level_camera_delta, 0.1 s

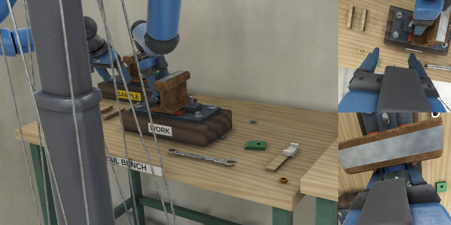R -60 486 1632, 26 95 -19, -58 0 -81, 65. L -210 411 1561, 30 85 43, 83 0 -56, 80. Base. Camera 631, -3 33 94, 100 8 0

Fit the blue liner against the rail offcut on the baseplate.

R499504500500500500492 L500500500 B500500500
